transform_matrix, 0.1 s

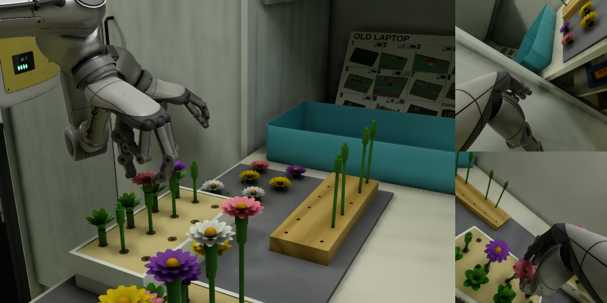R 505 -341 173, 1 0 -100, 97 -25 1, 34, tips 14 24 134, 26 75 136, 7 74 136, -11 46 62. L 396 206 72, 11 37 -92, -95 -24 -21, 104, tips 9 10 133, 25 -112 135, 6 -113 135, -11 -113 131. Base. Camera 769 -1013 459, -19 92 -34, 98 20 -1
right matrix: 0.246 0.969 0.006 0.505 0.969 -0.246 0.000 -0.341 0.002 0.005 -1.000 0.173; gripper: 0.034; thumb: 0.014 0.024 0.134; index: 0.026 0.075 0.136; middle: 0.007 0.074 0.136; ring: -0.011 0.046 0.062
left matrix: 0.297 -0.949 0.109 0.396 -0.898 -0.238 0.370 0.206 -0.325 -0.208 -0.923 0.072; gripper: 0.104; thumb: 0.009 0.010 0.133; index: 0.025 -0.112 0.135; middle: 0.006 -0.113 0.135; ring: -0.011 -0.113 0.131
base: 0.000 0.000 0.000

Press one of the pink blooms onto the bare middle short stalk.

right matrix: 0.246 0.969 0.006 0.504 0.969 -0.246 0.000 -0.340 0.002 0.005 -1.000 0.168; gripper: 0.019; thumb: 0.015 0.048 0.128; index: 0.025 0.063 0.133; middle: 0.007 0.063 0.132; ring: -0.011 0.046 0.061
left matrix: 0.296 -0.949 0.109 0.396 -0.898 -0.238 0.370 0.206 -0.325 -0.207 -0.923 0.072
